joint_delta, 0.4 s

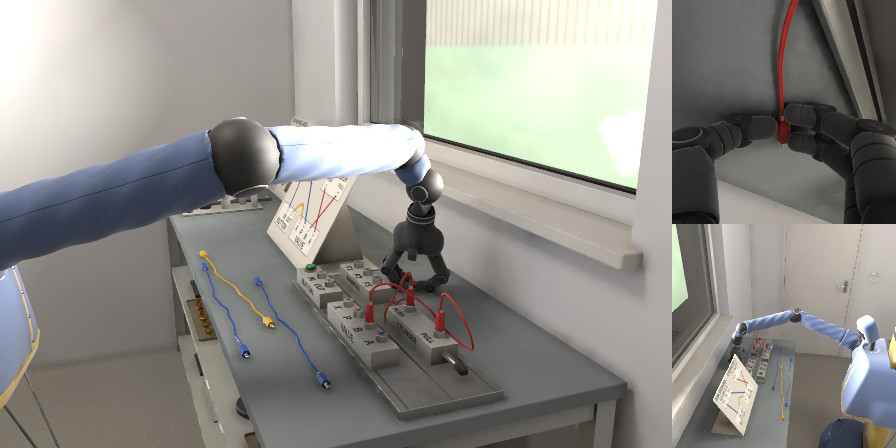R joints 108 10 -114 58 -65 36 -5, 998 40 7, 1 31 -95, -87 48 14, 7, tips 0 -18 159, 15 9 160, -15 14 159. Torso joints 375. Base. Camera 573 -1284 538, 18 95 -27, 98 -19 -1

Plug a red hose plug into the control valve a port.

R499500500500501499500493t500505498i500497499m500498499 B500500500
